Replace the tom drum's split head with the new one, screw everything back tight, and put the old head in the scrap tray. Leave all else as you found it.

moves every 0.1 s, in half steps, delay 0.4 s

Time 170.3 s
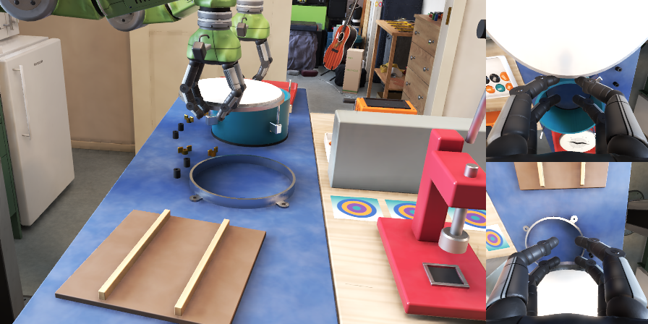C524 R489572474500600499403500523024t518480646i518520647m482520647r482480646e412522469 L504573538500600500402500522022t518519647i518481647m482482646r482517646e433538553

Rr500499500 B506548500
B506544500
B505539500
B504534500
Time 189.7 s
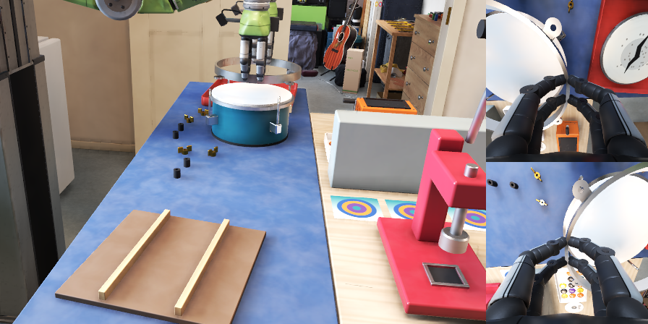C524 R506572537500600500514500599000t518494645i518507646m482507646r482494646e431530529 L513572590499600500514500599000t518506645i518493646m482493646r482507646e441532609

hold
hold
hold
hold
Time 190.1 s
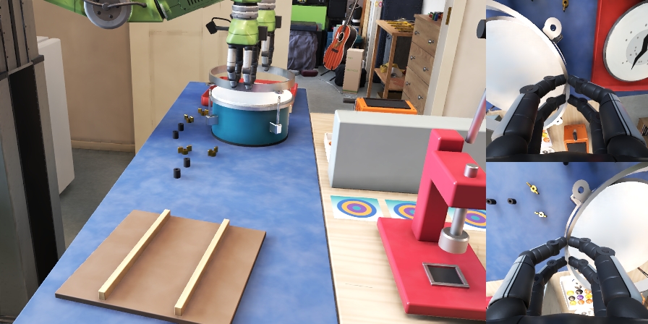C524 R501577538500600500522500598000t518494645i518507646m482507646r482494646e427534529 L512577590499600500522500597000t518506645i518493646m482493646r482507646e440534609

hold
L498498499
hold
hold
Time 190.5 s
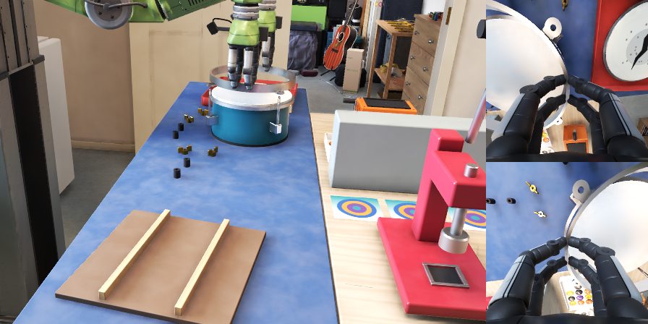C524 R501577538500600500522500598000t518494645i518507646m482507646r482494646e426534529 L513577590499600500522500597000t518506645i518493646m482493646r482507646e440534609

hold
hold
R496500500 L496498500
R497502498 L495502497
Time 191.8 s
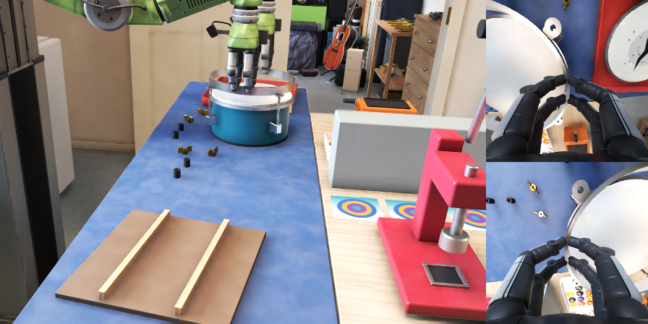C524 R501578537500600500521500598000t518494645i518507646m482507646r482494646e426535528 L512578589500600500522500598000t518506645i518493646m482494646r482507646e440535609

R498500503500498500500
L493498503
R497498501 L495498501
R496502500 L496502500m500544464r500457464
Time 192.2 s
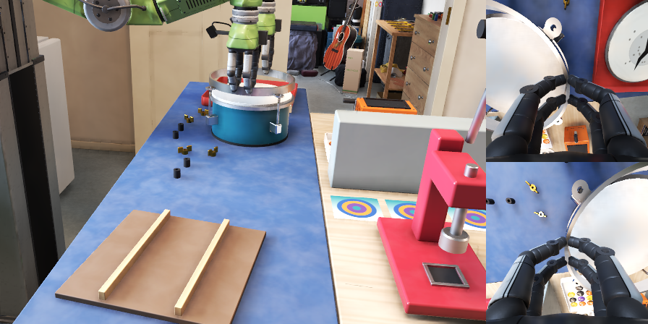C524 R501579537500600500522500598000t518494645i518507646m482507646r482494646e426535528 L513579589500600500522500598000t518506645i518493646m482494646r482507646e440535609

R496506500 L496506500
R497508501 L497508501
R497508501 L497510501
R497508501 L496508500
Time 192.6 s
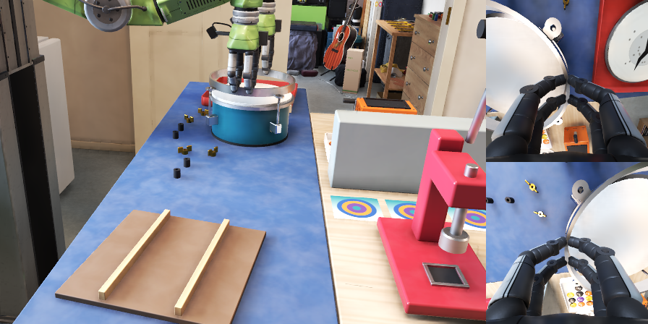C524 R501579537500600500521500598000t518494645i518507646m482507646r482494646e426535528 L512579589500600500522500598000t518506645i518493646m482494646r482507646e440535609

R497510501 L496508500
R497510501 L497510501
R497510501 L497510501
R497508501 L496508500
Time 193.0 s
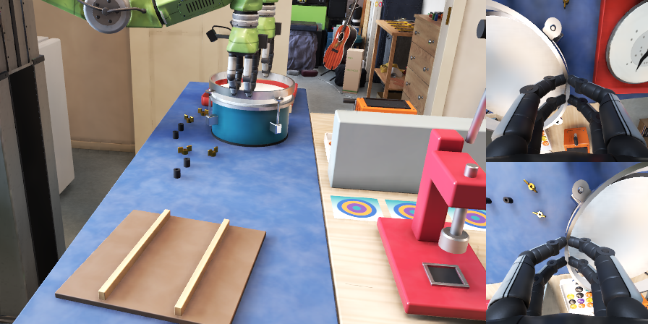C524 R501581537500600500521500598000t518494645i518507646m482507646r482494646e426536528 L512581589499600500522500598000t518506645i518493646m482494646r482507646e440536609

R497508501 L496508500
R497508501 L497508501
hold
R497498501
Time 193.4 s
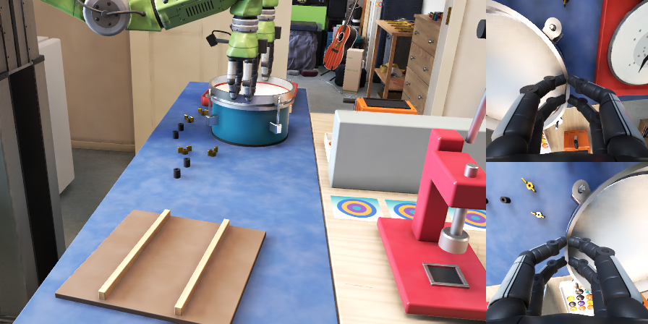C524 R501584537500600500521500598000t518494645i518507646m482507646r482494646e426537528 L512584589499600500522500598000t518506645i518493646m482494646r482507646e439537609

hold
hold
R497498501t499522486i501466478m501466478r501533478 L496500500t500478486i500534478m500534477r500467477
Rt500507496i500489495m500489495r500511495 Lt500493497i500511495m500511495r500489495
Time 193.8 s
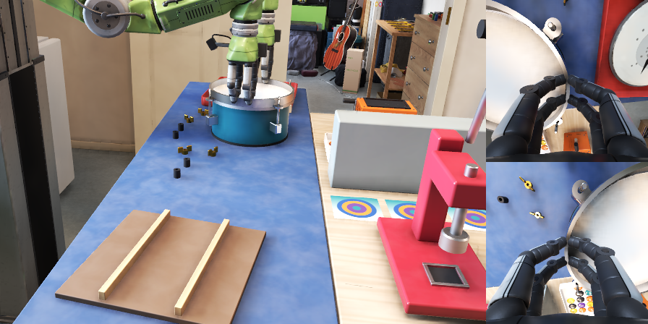C524 R501586537500600500521500598000t518494645i518507646m482507646r482494646e425538528 L512585589500600500522500598000t518506645i518493646m482494646r482507646e439538609

R497500501t500499500i500501500m500501500r500500501 Lt500501500i500499500m500499500r500500501
Rt500499500r500499500 L497500501t500501500i500499500r500501500
Rt500499500i500501500m500501500 Lt500501500i500499500m500498500
Rt500499500i500502500m500502500r500499499 Lt500501499i500498500m500498500r500501499
Rt500494500i500506500m500507500r500493499 Lt500506500i500492500m500492500r500506499
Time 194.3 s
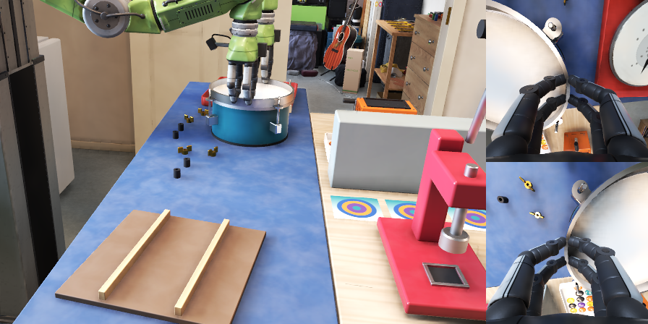C524 R501586537500600500521500598000t518493646i518508646m482508646r482493646e425538528 L512585589500600500522500598000t518508646i518493646m482493646r482508646e439538609

Rt500489500i500511500m500511500r500489499 Lt500511500i500488500m500487500r500510500
Rt500492500i500512500m500512500r500490500 Lt500508501i500487500m500487500
Ri500511501m500511501r500495501 Li500489500m500489500r500505500
R497498501t500499501 L498496499m500493500r500501500
R497490501i500505501m500505501 L498486499
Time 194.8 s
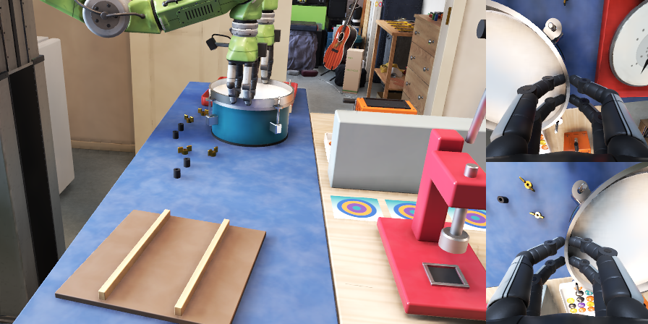C524 R501586537500600500521500598006t518489646i518511646m482510646r482490646e425538528 L512585589500600500522500598006t518511646i518490646m482490646r482511646e439538609

R497480498 L495472497i500501501m500501501
R494466494500496500500i500497500m500497500 L478464486i500504500m500504500
R484462483500490500500i500495500m500495500 L456464473i500505500m500505500
R466474460500478500500 L429476455i500504500m500504500
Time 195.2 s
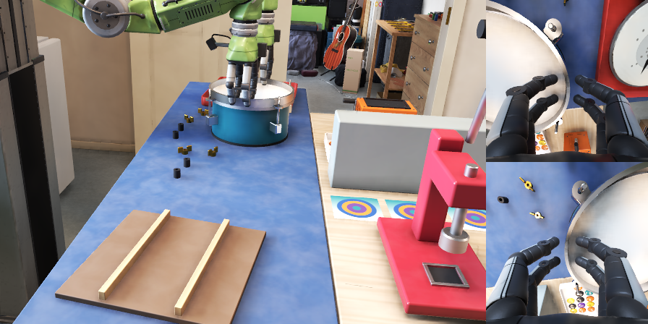C524 R501586537500600500521500598025t518481646i518522646m482522646r482481647e425538528 L512585589500600500522500598027t518519646i518477646m482477646r482519646e439538609

R451494438500468500500 L413488443500500500500
R445512429500464500500 L406494436
R447526430500466500500 L407496434
R451538435499466502500 L408496435
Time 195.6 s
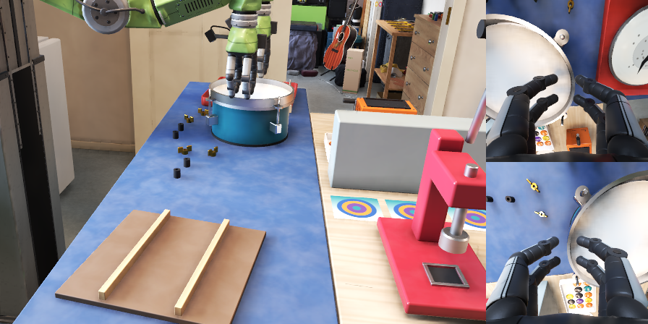C524 R500580536500600500518500598025t518481647i518522647m482522647r482481647e425536528 L508579586500600500522500598025t518519647i518479646m482479646r482519646e436537608

R452544436499466502500 L409498438
R454544437497468501500 L408498439
R453544439498468499500 L408504439
R451544438500468500500 L415528444
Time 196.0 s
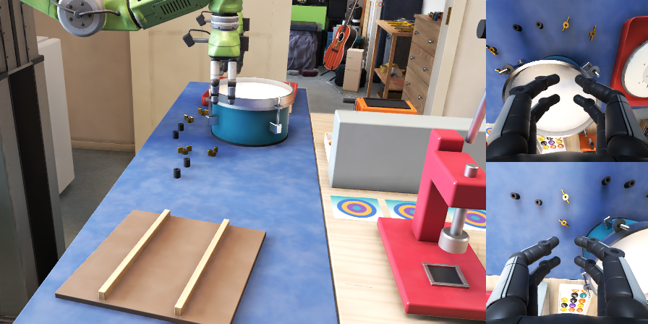C524 R489581521501600501493499600023t518481647i518519647m482519647r482481647e414538523 L489577573501600500522500598023t518519647i518481646m482481646r482519646e424540606

R451544438500468500500 L425556450
R454544437497468501500 L435574456
R456542441497468501500 L448584466
R463536449498472499500 L469586481
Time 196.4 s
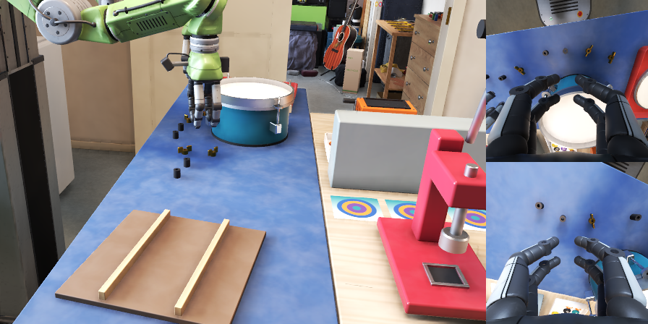C524 R479591507500600501468499595023t518481647i518519647m482519647r482481647e404542520 L470577559501600500522500598023t518519647i518481646m482481646r482519646e413542604

R468528460498478499500 L487582494
R478518475498486499500 L497560501
R487510487498492499500 L500536504
L500516504
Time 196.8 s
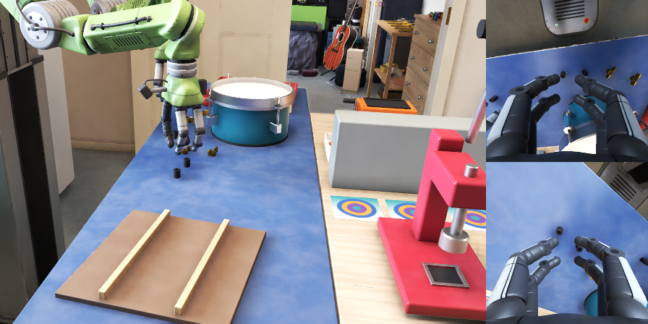C524 R469601493500600501446499584023t518481647i518519647m482519647r482481647e397544519 L456592550500600501522499598023t518519647i518481646m482481646r482519646e407552604

R496500500499500502500
hold
hold
hold
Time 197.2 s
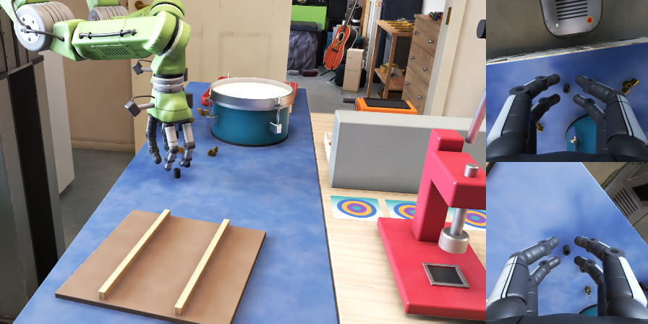C524 R465606487501600501436500577023t518481647i518519647m482519647r482481647e394546519 L455605548500600500522500598023t518519647i518481646m482481646r482519646e405556606

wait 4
R499504502 L497506501
R499512502 L497514501
R499518502 L496520500
R499522502 L498522499
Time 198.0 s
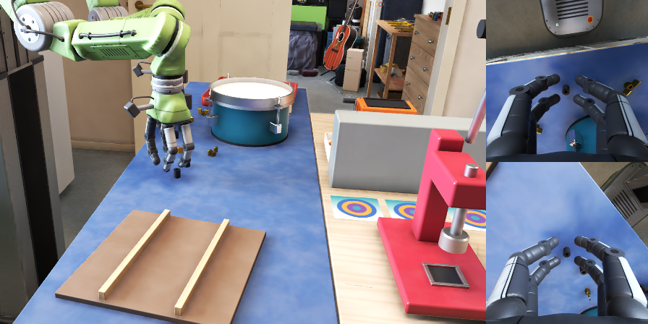C524 R464606486500600500436500577023t518481647i518519647m482519647r482481647e394546519 L455606549500600500522500598023t518519647i518481646m482481646r482519646e405556606

R499520502 L498518499
R497516501t500504500i500497500m500497500r500503500 L499514502t500497500i500502500m500502500r500498500
R497508501t500506500i500495500m500495500r500505500 L498510503t500495500i500505500m500504500r500496500
R498504503t500506500i500495500m500495500r500505500 L498506503t500495500m500504500r500496500
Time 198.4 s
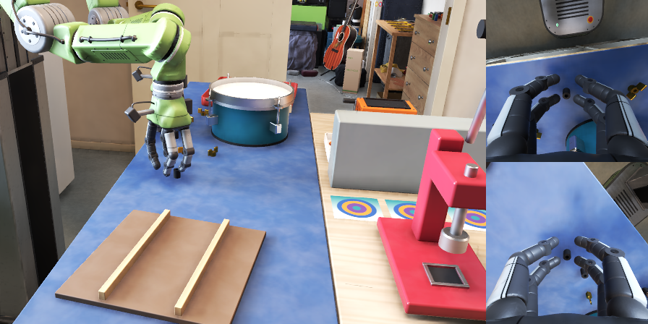C524 R465609486500600500436500577023t518481647i518519647m482519647r482481647e395546519 L454610548500600500522500598023t518519647i518481646m482481646r482519646e405557606

R498502503t500506500i500495500m500495500r500505500 Lt500495500i500505500m500504500r500496500
R499500502t500506500i500495500m500495500r500505500 Lt500495500i500505500m500504500r500496500
Rt500506500i500495500m500498500r500502500 Lt500495500i500505500m500504500r500496500
Rt500506500i500495500m500500499r500500499 Lt500495500i500505500m500499500r500501500
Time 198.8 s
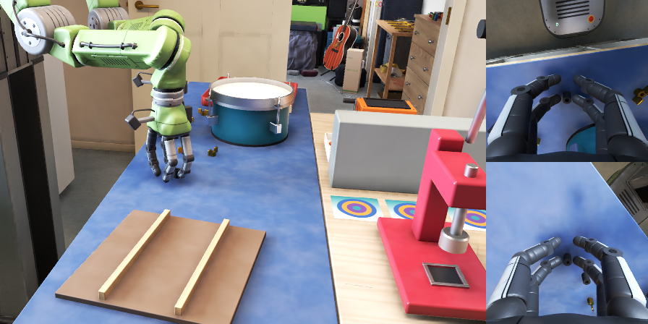C524 R465612486500600500436500577015t518485647i518516647m482516647r482484647e395547519 L455612548500600500522500598016t518516647i518484647m482483646r482516646e404557606

Ri500495500 Lt500495500i500505500m500499500r500501500
Ri500495500 Lt500495500i500505500
Rt500503498i500497498m500496499r500504499 Lt500499499i500502499m500503499r500497499
Rt500504497i500495497m500494498r500506498 Lt500497498i500506497m500508498r500492498
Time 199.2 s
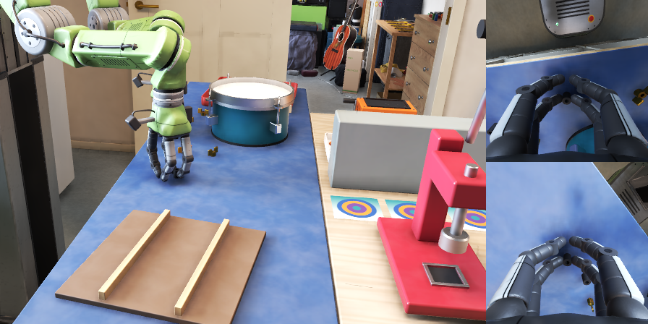C524 R465613486500600500436500577002t518493647i518511647m482514647r482486647e395547519 L455613548500600500522500598004t518509647i518489647m482486647r482514647e404557606

Rt500504498m500494498r500506498
Lt500496499i500505498
hold
R497492501 L499488502
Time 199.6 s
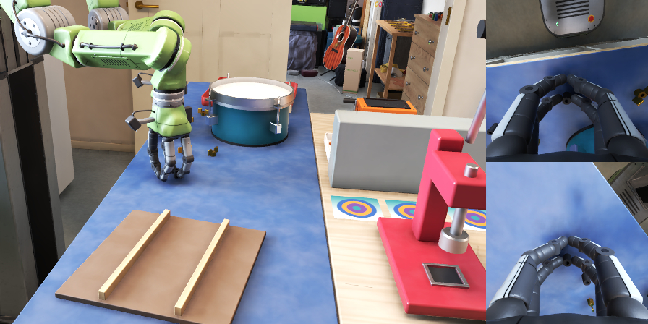C524 R465613486500600500436500577000t518495647i518508647m482514646r482486646e395547519 L455613548500600500522500598000t518506647i518493647m482486647r482514647e404557606

R498482503 L499472502501502498500
R499468506498500499500 L499448502501506498500
R500456512 L498428503500510500500
R503452525500502500500 L501418505500514500500
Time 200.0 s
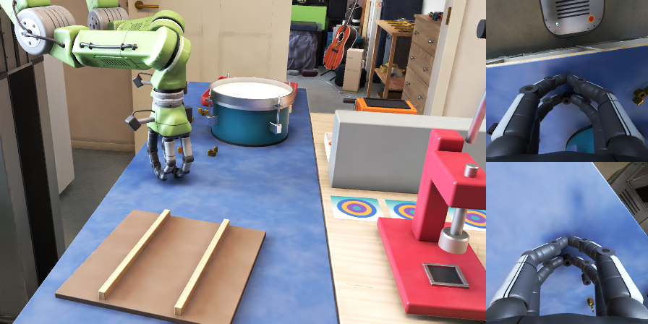C524 R465613486500600500436500577000t518495646i518508646m482513646r482487646e395547519 L455613548500600500522500598000t518506646i518493646m482487647r482513647e404557606

R508456540500504500500 L509416508502518501500
R509460550 L522418514502526501500
R511464556500502500500i500496498 L535420519500532500500t500498499
R511466558500504500500 L545426525502538501500
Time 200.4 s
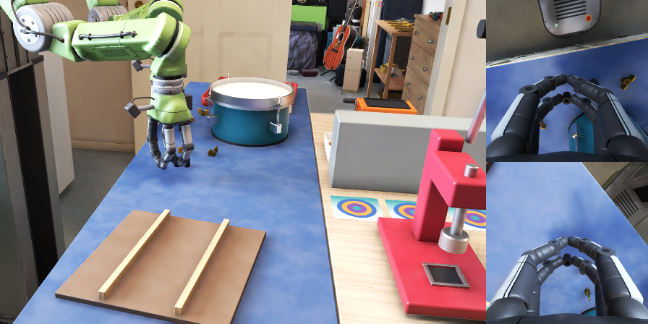C524 R465605488500600499437501577000t518495646i518508646m482513646r482487646e394546519 L455600549501600500527500596000t518506647i518493646m482487647r482513647e405556606

R510466557 L552436529502544501500i500504498
R511464556502504501500 L565462535502556501500
R511464556 L578486541500566500500
R511466556502502501500 L587496541500570500500
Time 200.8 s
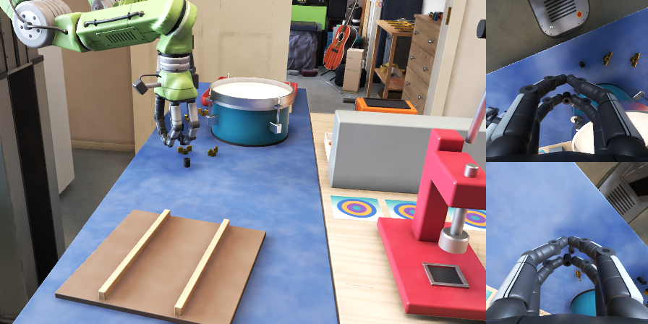C524 R467597499501600499438501579000t518496646i518508646m482513646r482487646e393544521 L461583552501600500546500589000t518506647i518493646m482487647r482513647e409549603

R510466557501504498500t500502499 L590498541501570498500
R511466556501504498500 L588498540499570497500
R510466557502504501500 L588498540499572497500
R509466555 L588498537499572497500
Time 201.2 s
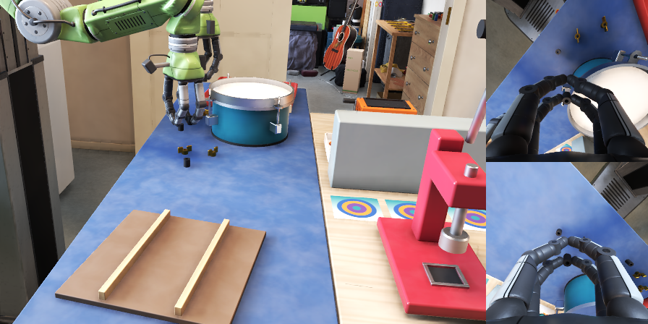C524 R470590511500600499440501580000t518496646i518508646m482513646r482487646e394542522 L476576559499600500579500561000t518506647i518493646m482487647r482513647e416540602

R508468552502502501500 L589498535499572497500
R509472550500504500500 L590496534499570497500
R509478547 L588498532499570497500
R508484545502502501500 L583498529499566497500
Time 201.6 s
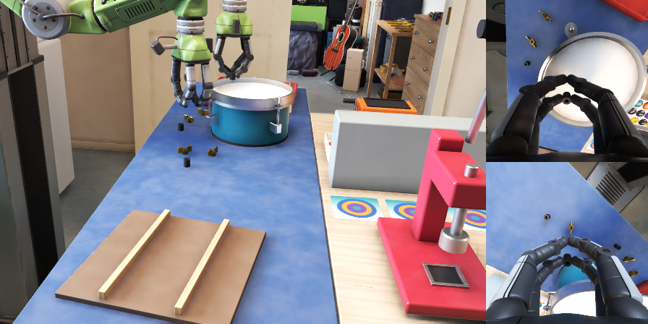C524 R472582523501600499443501582000t518495646i518508646m482513646r482487646e397540523 L496576568499600500599501512000t518506647i518493646m482487647r482513647e428534602

R506490541502502501500i500496499 L576498525499562497500
R506494536501502498500 L569496521499556497500
R504498533501502498500 L560496518499550497500
R504498528 L549496516499542495500
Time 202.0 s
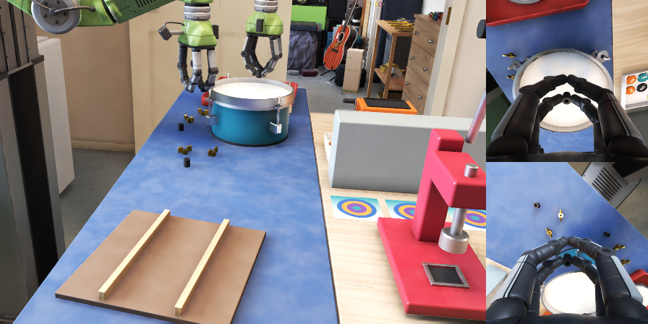C524 R474577533500600499444501583000t518495646i518508646m482513646r482487646e400537525 L515576575499600500592501461000t518506647i518493646m482487647r482513647e442526602

R503500525500502500500 L541498513498536496500
R501504517 L531502510499528497500
R500506512 L523504505499520497500
R499506506 L511506502499512497500
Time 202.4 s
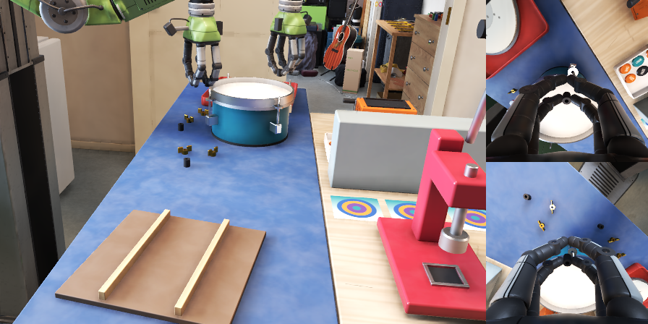C524 R476576541501600499446501584000t518495646i518508646m482513646r482487646e403537527 L530576580499600501569501428000t518506647i518493646m482487647r482513647e455517602

R497504501 L503504499
L497502501501502498500
Le508470498
Ri500497498e504502500 L497498501500500500500e505470499
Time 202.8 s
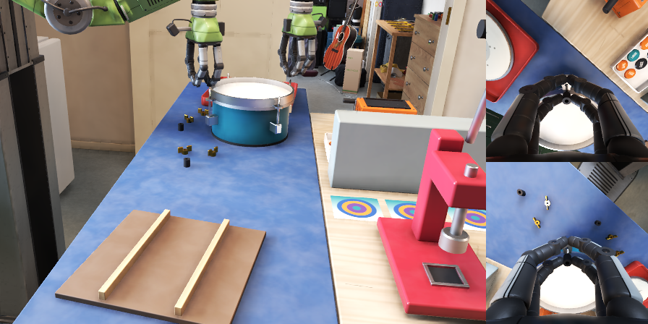C524 R477577544500600499446501584000t518495646i518508646m482513646r482487646e404537528 L536577582500600500554500416000t518506647i518493646m482487647r482513647e461511602

hold
R499498502 L497498501
hold
hold
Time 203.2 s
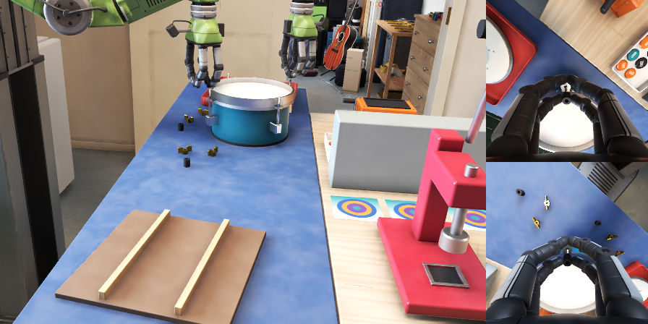C524 R477578544501600499446501584000t518495646i518508646m482513646r482487646e404538528 L537578582500600501553500415000t518506647i518493646m482487647r482513647e462510602

hold
hold
hold
hold
L496498500t500498499
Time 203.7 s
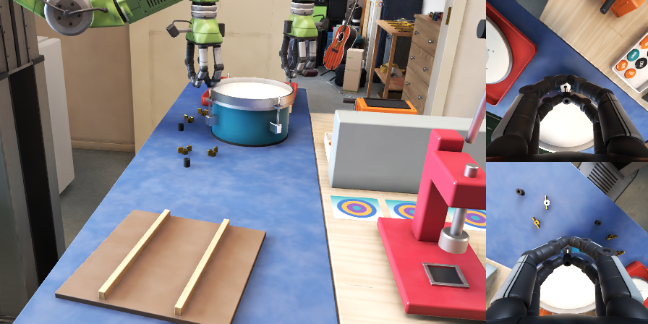C524 R477578544501600499446501584000t518495646i518509646m482513646r482487646e404538528 L537578582500600500553500415000t518506647i518493646m482487647r482513647e462507602

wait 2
Ri500496499
Li500503499
R498500499 L496498502
R498502499502500501500 L494502506
R498504499 L494506506
R498504499 L495506504
R497504501 L496504502
R497504501 L497502501
